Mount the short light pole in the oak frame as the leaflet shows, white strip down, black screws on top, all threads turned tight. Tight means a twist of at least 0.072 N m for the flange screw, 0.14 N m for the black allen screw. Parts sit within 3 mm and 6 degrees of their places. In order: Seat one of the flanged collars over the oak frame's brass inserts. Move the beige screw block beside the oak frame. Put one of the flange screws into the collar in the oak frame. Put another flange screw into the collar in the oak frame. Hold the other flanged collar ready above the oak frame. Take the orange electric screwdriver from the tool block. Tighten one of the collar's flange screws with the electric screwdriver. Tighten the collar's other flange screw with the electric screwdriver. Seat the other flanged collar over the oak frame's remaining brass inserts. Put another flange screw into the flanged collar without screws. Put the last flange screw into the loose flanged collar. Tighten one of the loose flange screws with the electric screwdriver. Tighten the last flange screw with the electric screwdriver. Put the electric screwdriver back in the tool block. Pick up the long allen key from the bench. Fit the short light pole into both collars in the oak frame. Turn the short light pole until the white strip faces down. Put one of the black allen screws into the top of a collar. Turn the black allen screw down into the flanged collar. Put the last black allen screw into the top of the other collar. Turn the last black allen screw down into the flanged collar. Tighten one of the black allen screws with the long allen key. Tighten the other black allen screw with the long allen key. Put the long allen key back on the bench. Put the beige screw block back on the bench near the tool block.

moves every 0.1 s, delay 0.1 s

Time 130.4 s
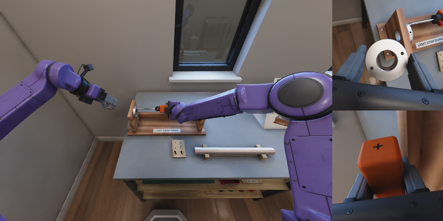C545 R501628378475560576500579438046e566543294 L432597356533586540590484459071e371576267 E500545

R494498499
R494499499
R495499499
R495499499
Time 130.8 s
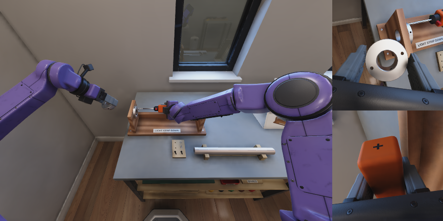C545 R499628378475560576500579438046e564543294 L432597356533586540590484459071e371576267 E500545

R493499499
R492499499
R493499499
hold
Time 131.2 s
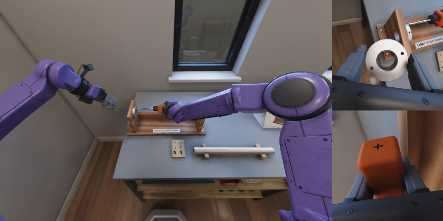C545 R498628378474560576500579438046e562543295 L432597356533586540590485459071e370576267 E500545

R493499499 L497500499
hold
hold
L497500500
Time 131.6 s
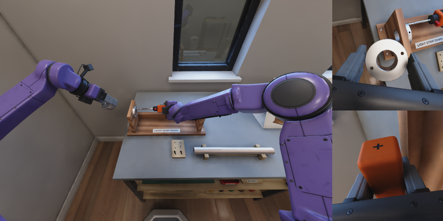C545 R498628378474560576500579438046e563543295 L432597356533586540590485459071e370576267 E500545

R494499499 L498500500
L498500500
hold
R493499499
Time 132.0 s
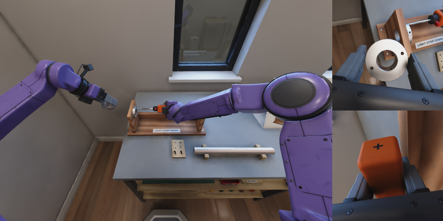C545 R498628378474560576500579438046e563543295 L432597356533586540590485459071e370576267 E500545

hold
R494499499
hold
hold
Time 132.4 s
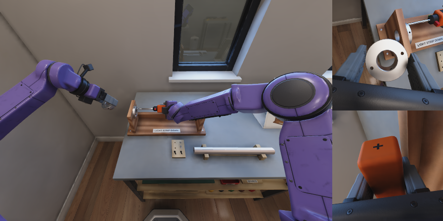C545 R498628378474560576500579438046e562543295 L432597356533586540590485459071e370576267 E500545

hold
hold
R494499499
hold
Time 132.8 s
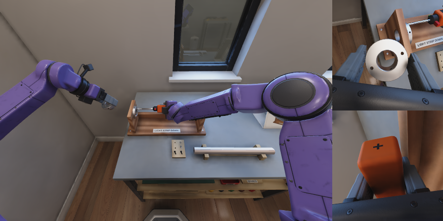C545 R498628378475560576500579438046e563543295 L432597356533586540590485459071e370576267 E500545

R494499499
hold
R494499499
hold
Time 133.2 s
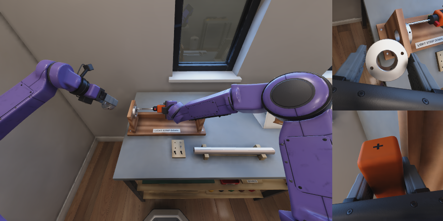C545 R497628378474560576500579438046e562543295 L432597356533586540590485459071e370576267 E500545

R494499499
hold
R494499499
hold
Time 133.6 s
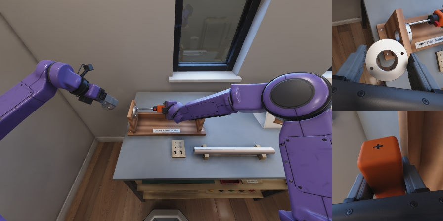C545 R497628378474560576500579438046e562543295 L432597356533586540590485459071e370576267 E500545

R494499499
hold
hold
R493499499
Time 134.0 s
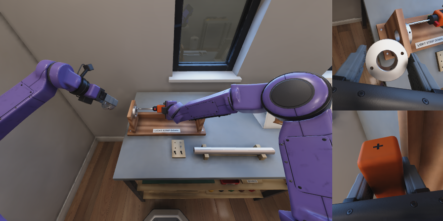C545 R497628378474560576500579438046e562543295 L432597356533586540590485459071e370576267 E500545

R494499499
hold
hold
R494499499
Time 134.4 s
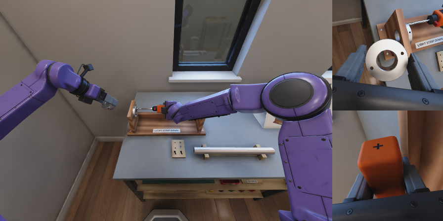C545 R497628378475559576500579438046e562543295 L432597356533586540590485459071e370576267 E500545

hold
hold
hold
R494499498
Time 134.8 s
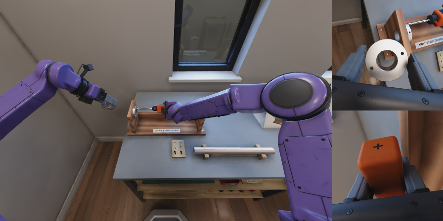C545 R497628378474559576500579439046e562543295 L432597356533586540590485459071e370576267 E500545

hold
hold
R493499498
hold
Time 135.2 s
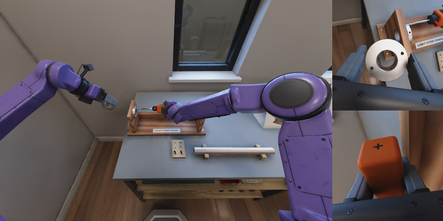C545 R497628378474559577500580439046e562543295 L432597356533586540590485459071e370576267 E500545

hold
R494500497
hold
R494500498
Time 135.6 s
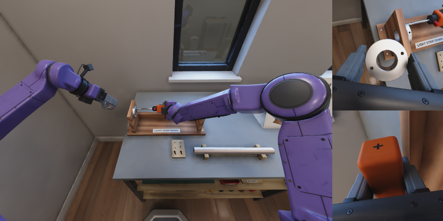C545 R497628378474558577500580440046e562544295 L432597356533586540590485459071e370576267 E500545

hold
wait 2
R495500498500501501500
R496499498503501501500
R497499500506500501500
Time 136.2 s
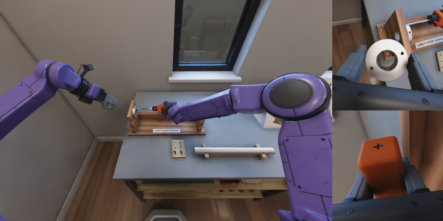C545 R497628378475557578500580441046e563544295 L432597356533586540590485459071e370576267 E500545

R498497500507500500500
R500497500505500500500
R502497499
R505498499
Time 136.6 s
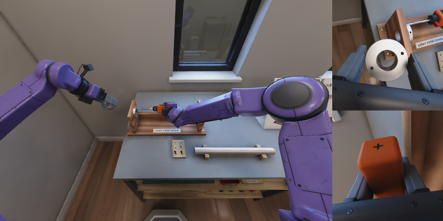C545 R498628378475552582499584446046e566546296 L432597356533586540590484459071e371576267 E500545

R508499499 L501499500
R507499499
hold
hold
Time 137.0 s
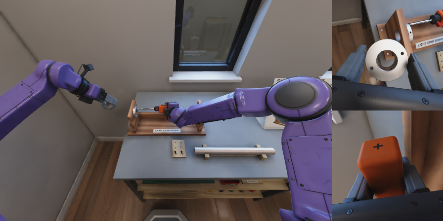C545 R500628378475552582499584446046e568546296 L432597356533586540590484459071e371576267 E500545

hold
hold
L500499498
R501496496
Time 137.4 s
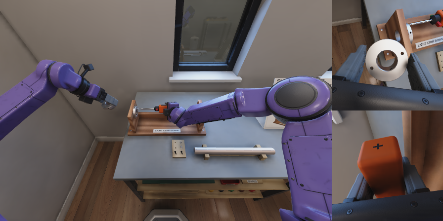C545 R500628378475552582499584446046e568546296 L433597356533586540590484459071e371576267 E500545

R503493489
R508488477500501499500
R514483464498502496500
R519480453496504493500 L504500499499499498500
